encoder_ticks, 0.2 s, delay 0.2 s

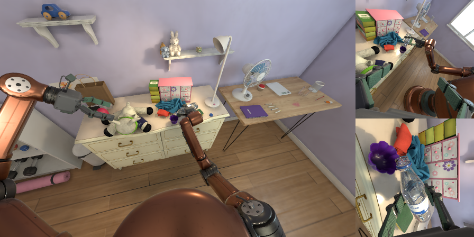R joints 40 6 -5 104 -5 -81 99, 788 -217 94, 82 0 -57, 57 12 81, 59. L joints 78 74 -39 81 -49 87 -29, 593 202 384, 7 -75 -66, -90 -33 28, 138. Torso joints 294. Camera 158 -16 789, 62 -14 -77, -22 -98 0
2505,2111,1993,3227,1993,1131,3173,59,2938,2895,1602,2970,1490,3037,1713,138,294

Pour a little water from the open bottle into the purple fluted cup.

2503,2115,1974,3228,1964,1137,3167,50,2937,2896,1602,2971,1490,3037,1713,138,295
